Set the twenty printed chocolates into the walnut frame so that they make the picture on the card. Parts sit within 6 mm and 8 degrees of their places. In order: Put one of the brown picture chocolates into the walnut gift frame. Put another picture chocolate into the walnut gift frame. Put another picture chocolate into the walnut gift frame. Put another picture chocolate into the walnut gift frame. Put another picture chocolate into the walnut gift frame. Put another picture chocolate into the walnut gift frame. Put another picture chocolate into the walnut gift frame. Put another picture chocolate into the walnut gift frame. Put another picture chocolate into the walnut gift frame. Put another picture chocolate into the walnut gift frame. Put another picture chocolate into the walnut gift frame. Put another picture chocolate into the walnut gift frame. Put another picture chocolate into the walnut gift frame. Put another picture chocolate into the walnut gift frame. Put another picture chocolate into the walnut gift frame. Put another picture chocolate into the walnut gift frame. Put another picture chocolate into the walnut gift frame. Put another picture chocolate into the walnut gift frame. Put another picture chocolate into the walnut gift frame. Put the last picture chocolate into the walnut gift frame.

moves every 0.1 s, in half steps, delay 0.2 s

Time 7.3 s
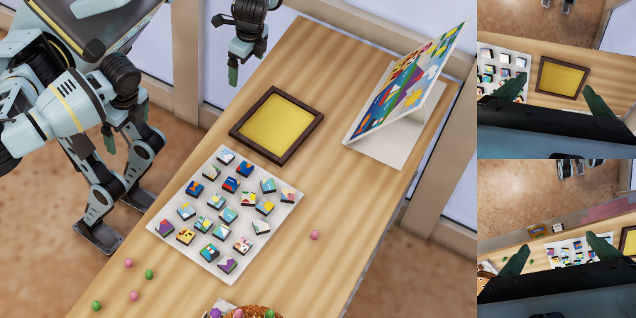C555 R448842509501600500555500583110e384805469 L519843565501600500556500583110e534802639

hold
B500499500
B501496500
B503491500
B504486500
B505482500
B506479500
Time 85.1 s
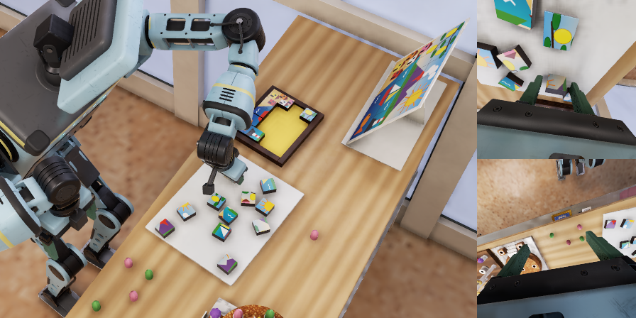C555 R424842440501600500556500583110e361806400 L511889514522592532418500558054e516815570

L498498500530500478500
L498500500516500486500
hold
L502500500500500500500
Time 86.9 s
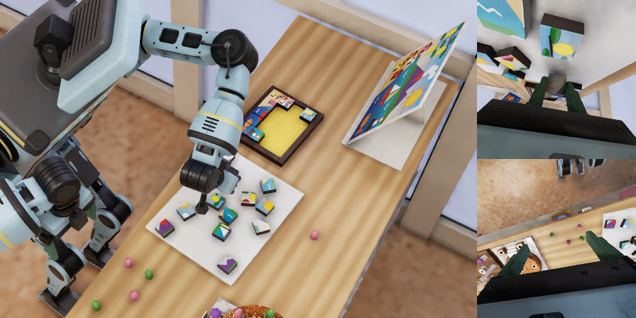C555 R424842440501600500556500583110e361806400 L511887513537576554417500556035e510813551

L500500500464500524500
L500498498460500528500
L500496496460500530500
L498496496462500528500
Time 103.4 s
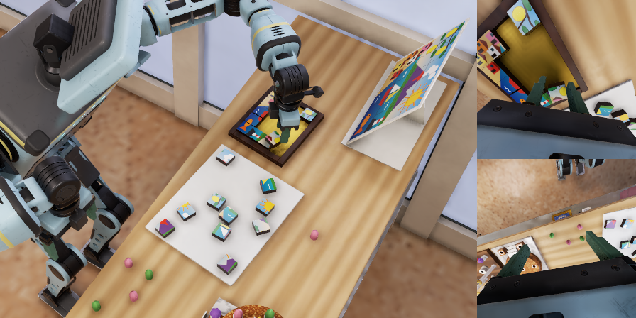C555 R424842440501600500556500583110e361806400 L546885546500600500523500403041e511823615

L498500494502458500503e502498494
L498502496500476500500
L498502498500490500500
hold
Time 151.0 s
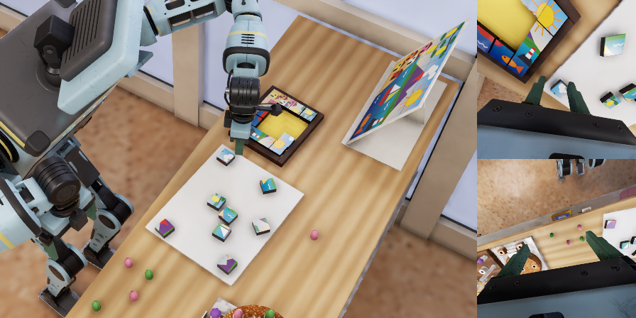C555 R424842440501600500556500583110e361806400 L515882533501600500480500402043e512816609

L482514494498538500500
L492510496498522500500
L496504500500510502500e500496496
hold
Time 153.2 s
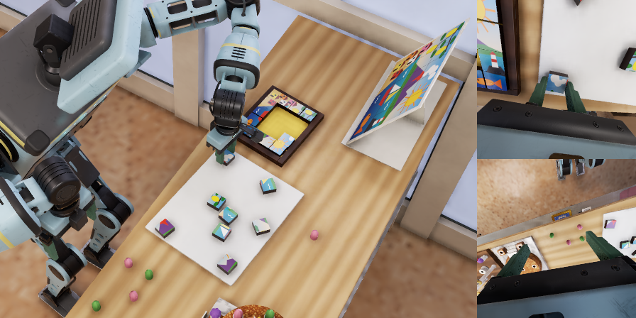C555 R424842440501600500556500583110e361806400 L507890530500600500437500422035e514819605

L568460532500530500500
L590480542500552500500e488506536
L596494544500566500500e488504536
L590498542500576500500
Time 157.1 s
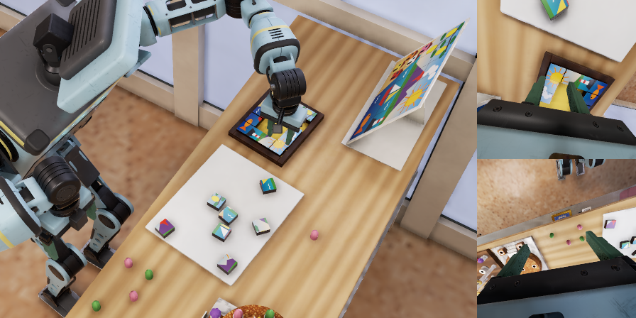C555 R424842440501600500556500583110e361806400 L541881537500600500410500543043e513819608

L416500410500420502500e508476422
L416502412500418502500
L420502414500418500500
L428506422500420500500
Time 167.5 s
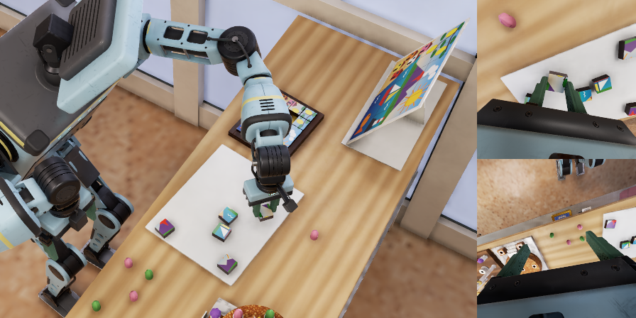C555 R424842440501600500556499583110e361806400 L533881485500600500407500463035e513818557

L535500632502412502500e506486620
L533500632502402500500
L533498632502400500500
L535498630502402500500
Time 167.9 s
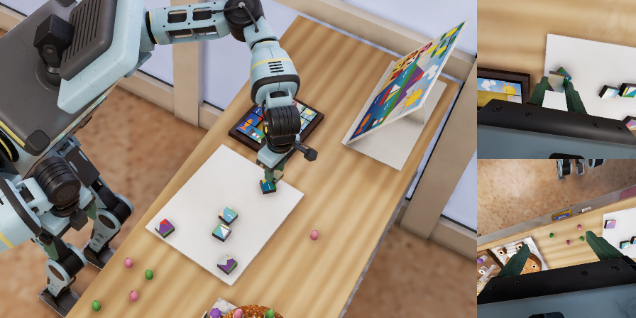C555 R424842440501600500556500583110e361806400 L540880513500600499442500418035e516814583

L535500628502402500500
L533502624502402500500e474508592
L530502614502404500500
L524506596500412500500e474528572
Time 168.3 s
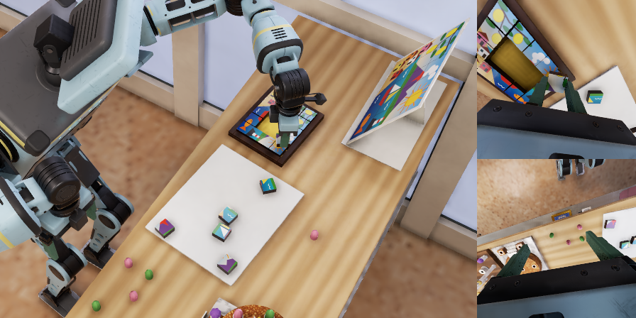C555 R424842440501600500556499583110e361806400 L546880542500600500513500401035e513815607

L520512580500420500500
L514516558502438500500
L510514534502456500500
L504510516502474500500
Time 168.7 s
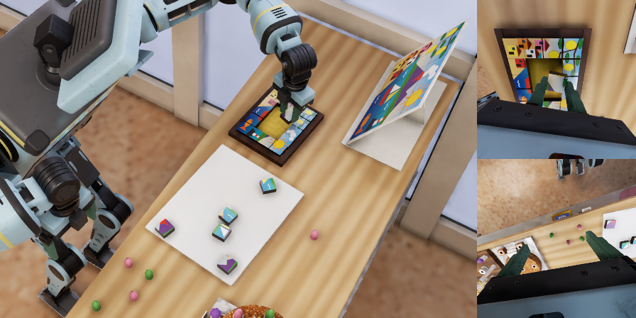C555 R424842440501600500556500583110e361806400 L551882562500600499570499429035e507820623

L502504508500488500500
hold
hold
hold
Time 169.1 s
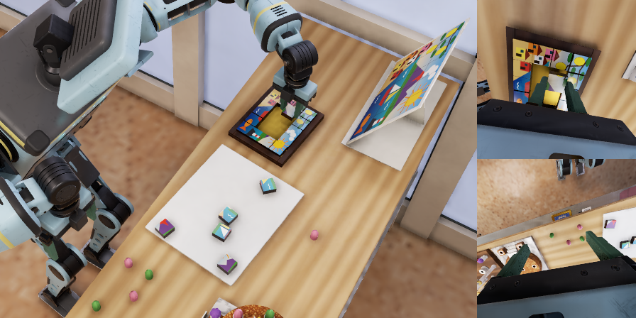C555 R424842440501600500556500583110e361806400 L552884565500600500581500441035e505822626

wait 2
L500508500
L500516500500502500500
L500518500
L502518498
L504514500
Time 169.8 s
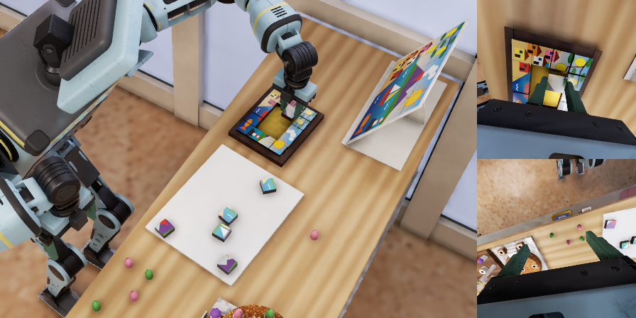C555 R424842440501600500556500583110e361806400 L552886565500600500581500441035e505822626

L508510502
hold
L502502500500500500510
L502502500500500500508
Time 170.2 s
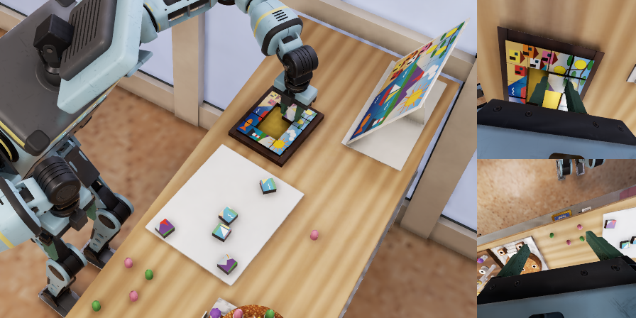C555 R424842440501600500556500583110e361806400 L553889565500600500580500440035e506823625

hold
hold
L500498500
L500488500
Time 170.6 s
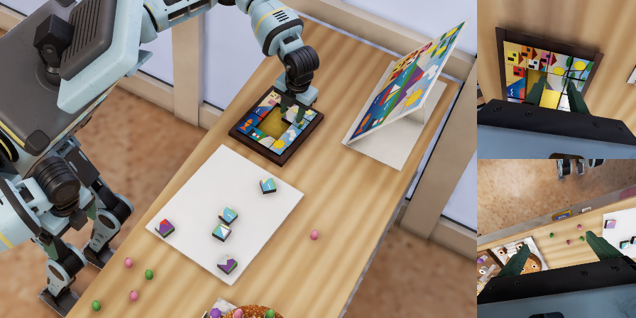C555 R424842440501600500556500583110e361806400 L553889565500600500580500441043e506823625

L498478494
L484468470
L466464440
L450474410502502500500e520470450
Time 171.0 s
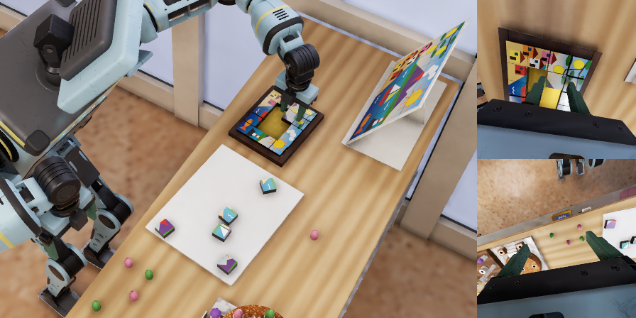C555 R424842440501600500556500583110e361806400 L553886565500600500580500441043e506822625

L442488392500502500500e524468436
L436496384500504500500
L433500382500504500500
L433502382500504500500
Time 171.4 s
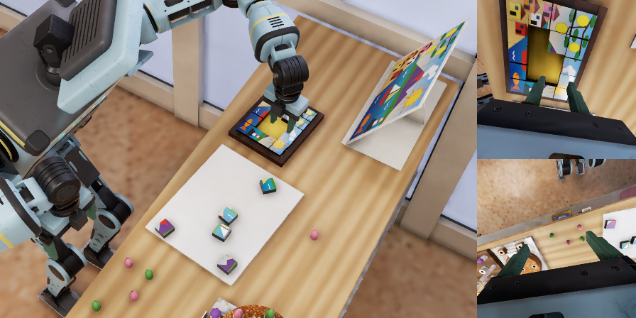C555 R424842440501600500556500583110e361806400 L544881547500600500580500440043e510817616

L433502382500504500500e516480400
L436500382498504500500e510482392
L436500384498504502500e502484392
L438502390498504502500e496492394
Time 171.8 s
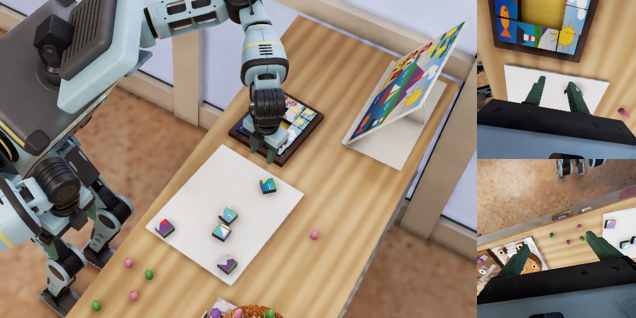C555 R424842440501600500556500583110e361806400 L530881521501600501578500437043e515813595

L442502398500504500500
L452508414500504500500
L462516430
L474520452498502500500
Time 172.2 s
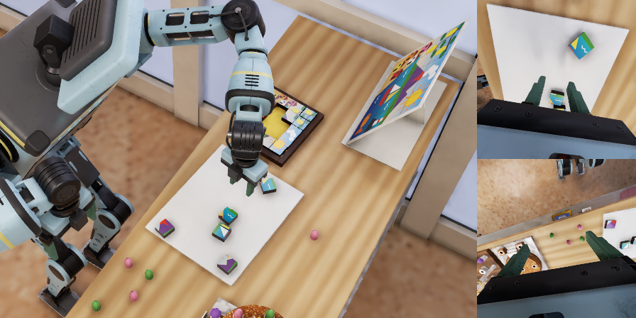C555 R424842440500600500556500583110e361806400 L517881497500600501576500435043e515811572

L484520470
L492512484
L496506494
L500504500500502500500
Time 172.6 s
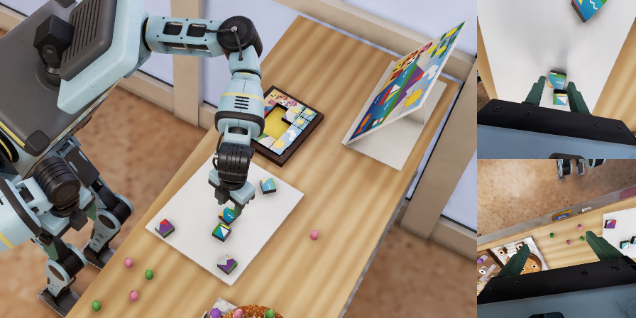C555 R424842440501600500556500583110e361806400 L510885485500600500575500434043e513813560

L500502500
L500500500
hold
hold
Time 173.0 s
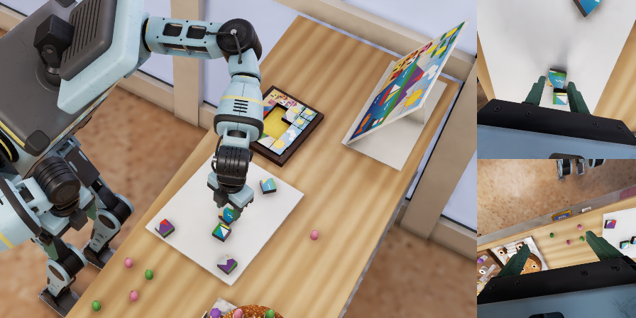C555 R424842440501600500556500583110e361806400 L510886484500600500575500433043e513814559

L500508500
L500516500500498500500
L500520500
L500518500
L500512500
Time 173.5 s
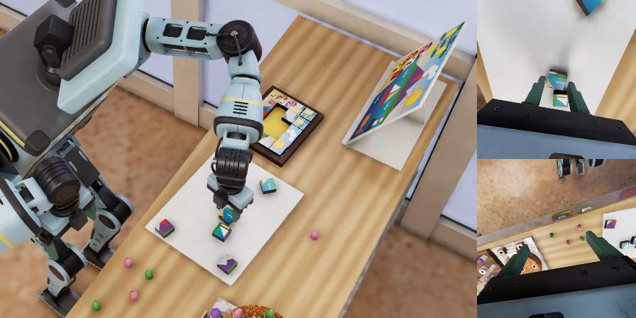C555 R424842440501600500556500583110e361806400 L510888484500600500575500434043e513815559

L500506500500500500488
hold
hold
hold
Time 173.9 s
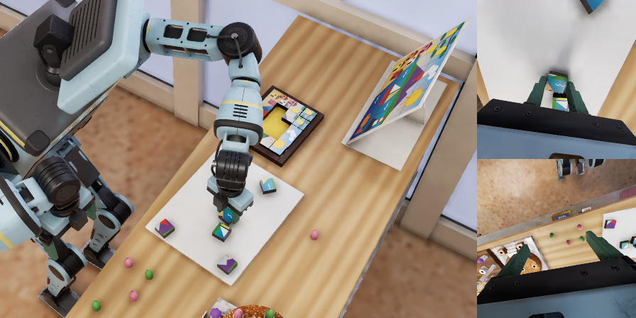C555 R424842440501600500556500583110e361806400 L510891484500600500575500434036e513816558

L500498500
L500488500
L502474504
L510458524500502500500
L522450552500506500500
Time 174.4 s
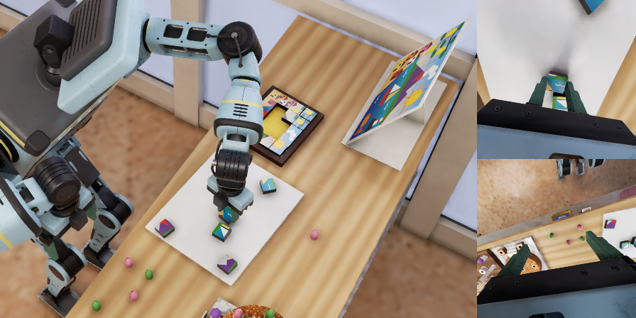C555 R424842440501600500556500583110e361806400 L510889484500600500575500434035e513816558

L538462588500518500500
L548482614500534500500e514492616
L555496628500548500500e509502626
L555500628500560500500
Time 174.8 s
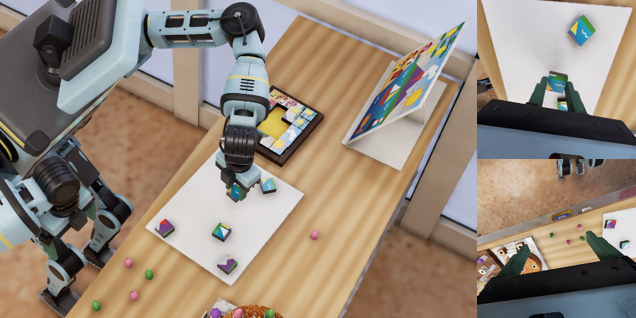C555 R424842440501600500556499583110e361806400 L516880498500600500568500427035e515811571

L555500628500566502500
L555500628502566500500
L555500628500566500500e474524610
L555500626500566500500e466522604
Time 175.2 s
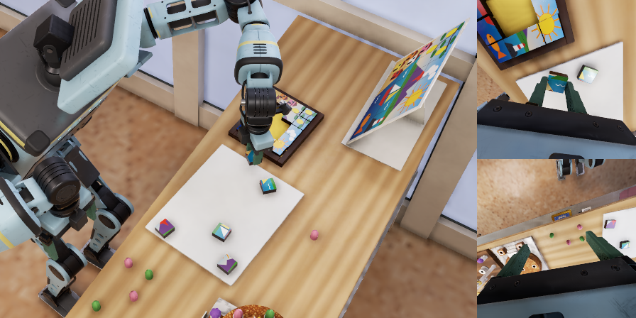C555 R424842440501600500556499583110e361806400 L527880527500600499529499404035e515814599

L553500620500566500500
L548502612500566500500
L540506594500562498500
L532512576502554498500
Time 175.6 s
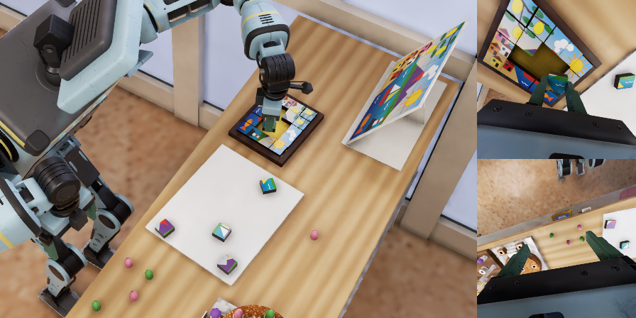C555 R424842440501600500556500583110e361806400 L538880554499600499480499402035e507820622

L524514554502542500500
L516514534500530500500
L508510518500518500500
L502506508500508500500
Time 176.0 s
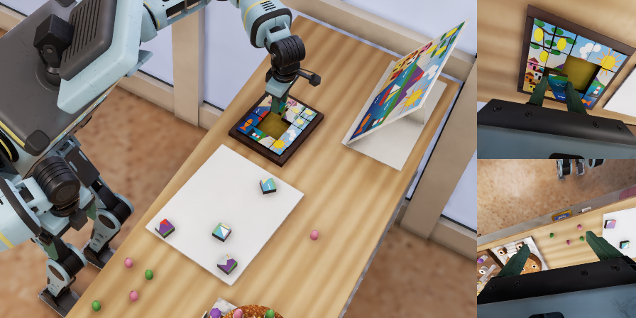C555 R424842440501600500556500583110e361806400 L544883569500600500446500416035e501825632

L500502502
hold
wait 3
L500504500
L500508500
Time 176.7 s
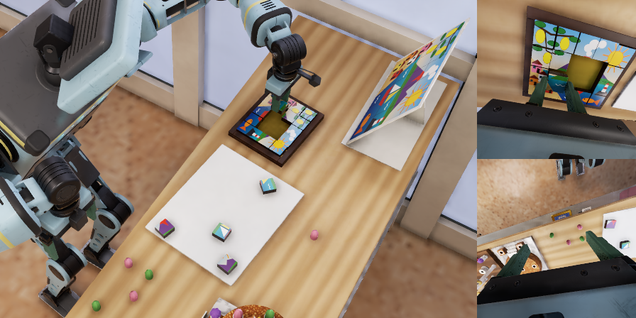C555 R424842440501600500556500583110e361806400 L545884571500600500442500419035e500826634

L500510500
L500508500
L500512500
L500516500
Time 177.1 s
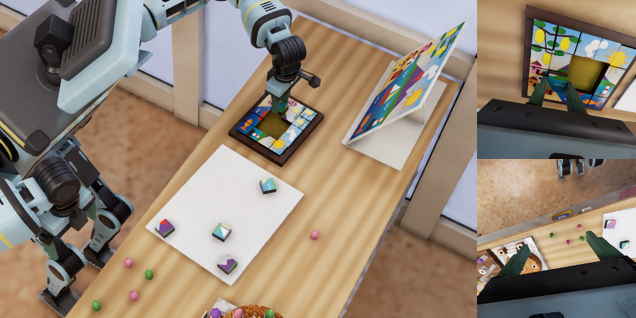C555 R424842440501600500556500583110e361806400 L545886571500600500442500419035e501827634

L502514502
L504508504
L502504504
L500502502500500500510
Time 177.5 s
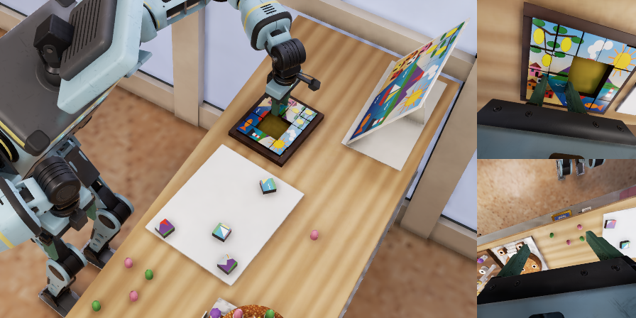C555 R424842440501600500556500583110e361806400 L545888571500600500442500419035e501827634

L500502502500500500508
hold
hold
L500498498
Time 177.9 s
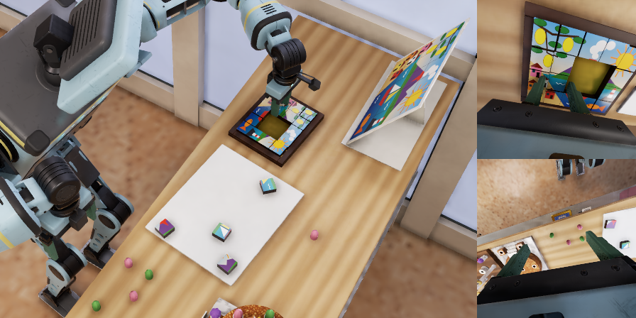C555 R424842440501600500556500583110e361806400 L545889571500600500442500419043e501828634

L500488498
L498478494
L486468470e510482482
L474464436500504500500e520468466
L462474406500516500500
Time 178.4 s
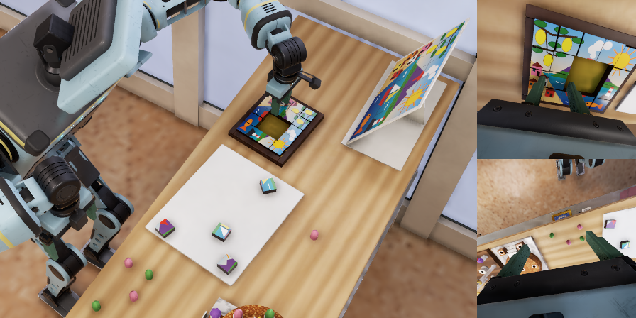C555 R424842440501600500556500583110e361806400 L545887571500600500442500419043e501827634

L454490386502530500500
L449498378500544500500
L447500376498552500500
L447500376500556500500e532476398
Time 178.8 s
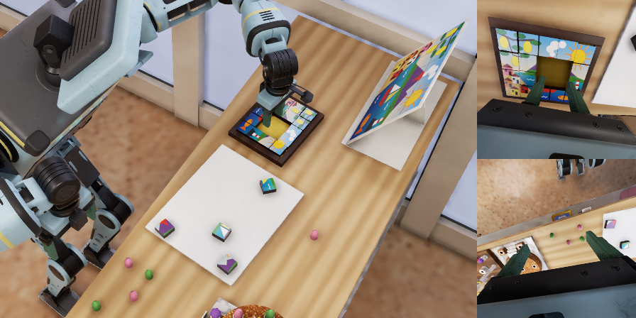C555 R424842440501600500556500583110e361806400 L538881552500600500433500426043e507821622

L447500374500558500500e526476390
L449500376498558500500e520488384
L449500376498558502500e512496384
L449500376498558502500e501494378
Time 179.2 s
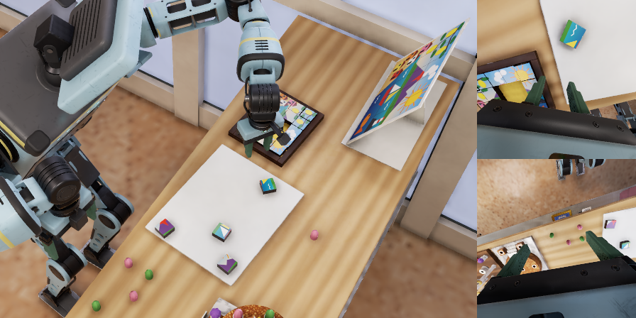C555 R424842440501600500556500583110e361806400 L527881525501600501408501460043e515816600

L449502378498558500500
L452500382498556500500
L454504392500556500500
L462510410498552500500
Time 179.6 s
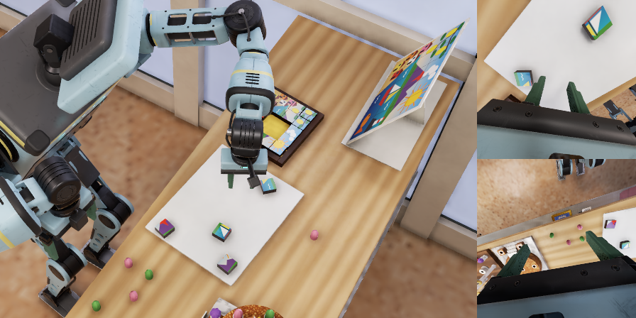C555 R424842440501600500556500583110e361806400 L516881497500600500400500503043e516815573

L470518428498546500500
L482520450498536500500
L488518468498526500500
L494512484498514500500
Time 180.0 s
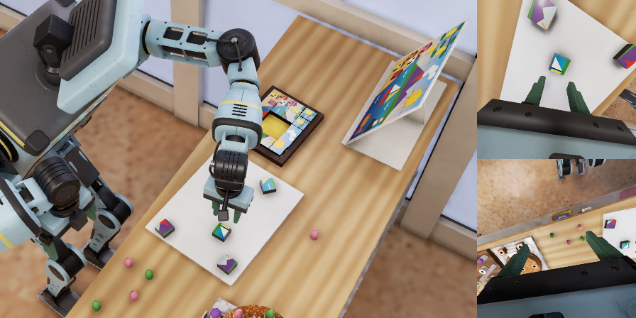C555 R424842440501600500556500583110e361806400 L508883477500600501409499541043e512819553

L498506494500506500500
hold
hold
hold
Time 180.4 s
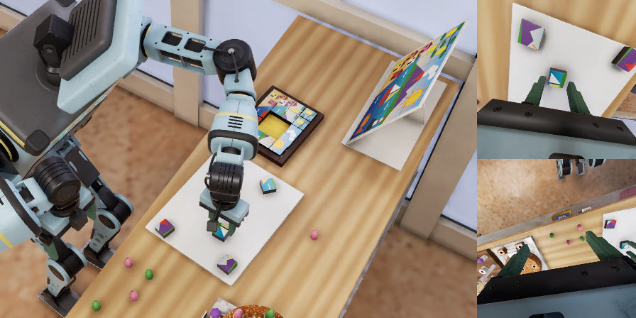C555 R424842440501600500556500583110e361806400 L506886472500600500415500553043e510821548

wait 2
L500508500
L500516500
L500520500
L500518500
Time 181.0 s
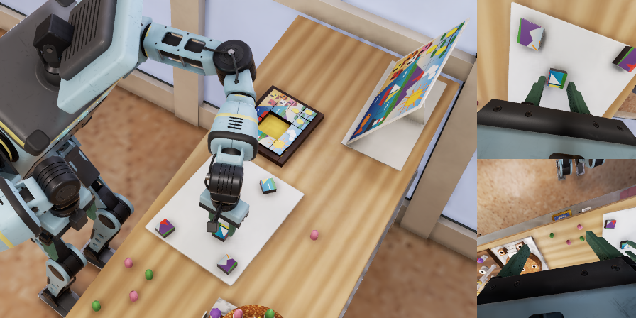C555 R424842440501600500556500583110e361806400 L506887472500600500415500553043e510821548

L500512500
L500506500498500500487
hold
hold
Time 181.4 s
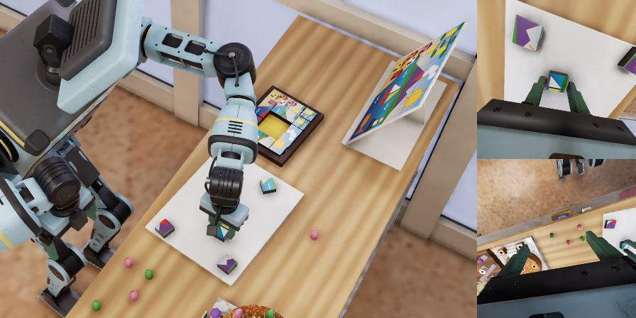C555 R424842440501600500556500583110e361806400 L506890472500600500415500553043e510823548

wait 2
L500492500
L500482502
L504464510500498500500
L510452526502492500500e506466524
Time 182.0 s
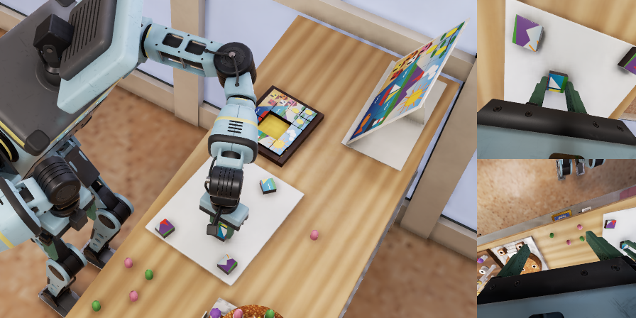C555 R424842440501600500556500583110e361806400 L506890472500600500415500553035e511823549

L522458554502474500500e514466552
L530474578500454500500e522474578
L534490590500434500500
L536496592502418500500
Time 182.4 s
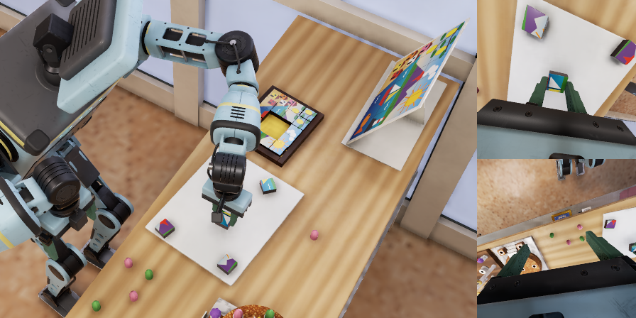C555 R424842440501600500556499583110e361806400 L509881479500600500411500545035e512817555

L536498592502410500500
L536500592502408500500
L536502592502408500500e502494588
L536500592502410500500e496492588
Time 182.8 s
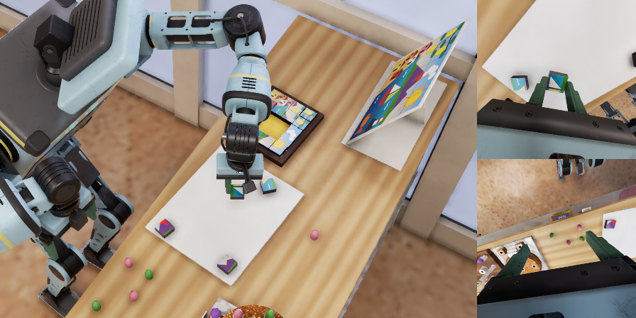C555 R424842440501600500556499583110e361806400 L516880499500600500401500488035e516815575

L534500592502410500500e492496586
L534500592502408500500e488502586
L536500592502408500500e484506584
L536500592502408500500e480510584
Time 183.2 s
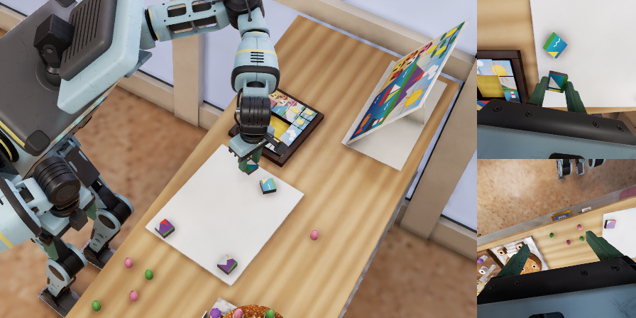C555 R424842440501600500556499583110e361806400 L523880519500600500431500428035e515814595

L536498590500408500500e476510580
L536500590502410500500
L534502586502410500500
L530504580502410500500
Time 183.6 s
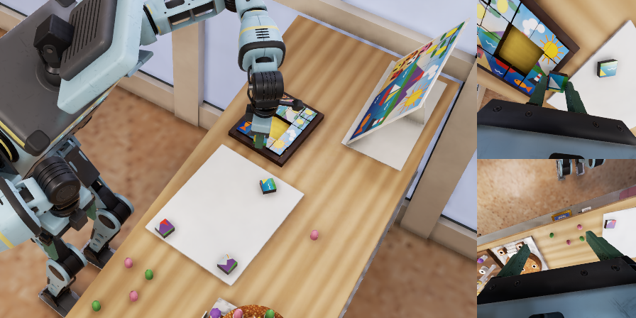C555 R424842440501600500556499583110e361806400 L531880539500600499494499400035e511816613

L526508568502416498500
L522512554502426500500
L514514538502444500500
L510512524500460500500
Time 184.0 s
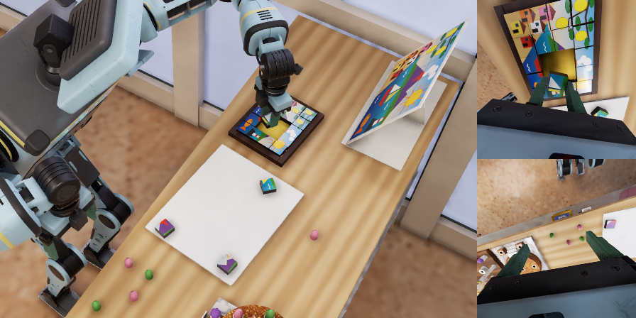C555 R424842440501600500556500583110e361806400 L537881557500600500557500418035e505820626

L506508512500476500500
L502504506500490500500
hold
hold
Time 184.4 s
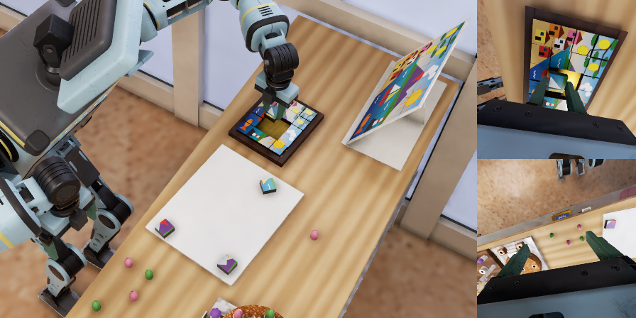C555 R424842440501600500556500583110e361806400 L540884563500600500580500440035e503823630

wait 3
L500506500500498500500
L500512500
L500518500
L500520500
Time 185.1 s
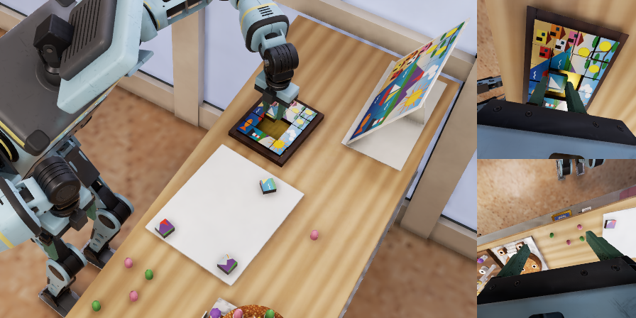C555 R424842440501600500556500583110e361806400 L540884563500600500581500441035e503823630

L498514504
L498508508
hold
L500504502500500500510
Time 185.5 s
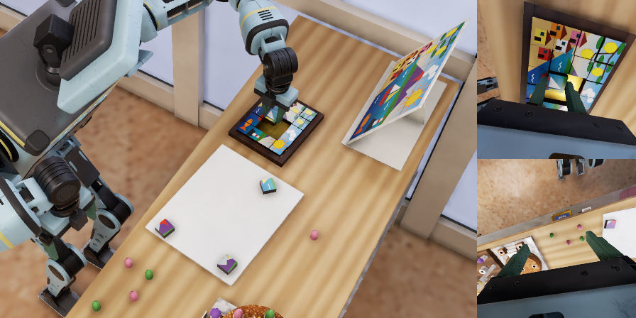C555 R424842440501600500556500583110e361806400 L540888563500600500581500442035e503824630

L500502502502500500508
hold
L500500500
L500500500
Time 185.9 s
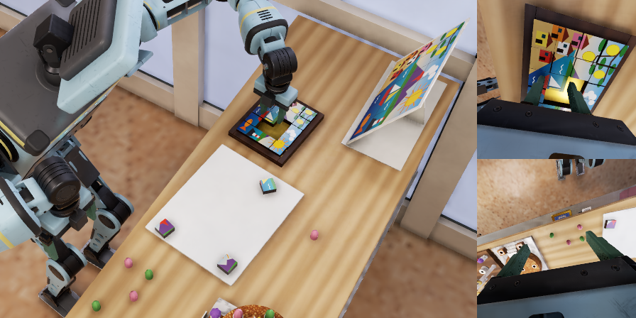C555 R424842440501600500556500583110e361806400 L539889564500600500581500442045e502825631

L500494500
L500484498
L500472484500502500500
L498464466500508500500
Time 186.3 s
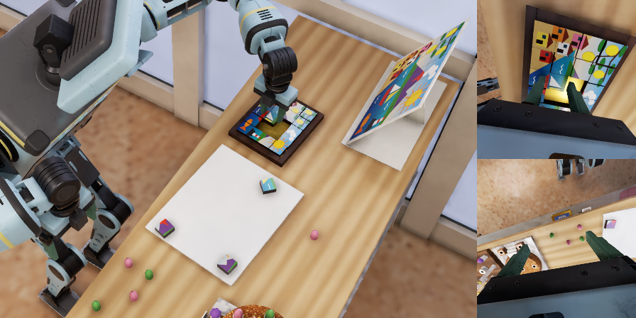C555 R424842440501600500556500583110e361806400 L539888564500600500581500442043e502825631

L496470442500528500500
L494484424498552500500
L492494416498576500500
L494498416500592500500
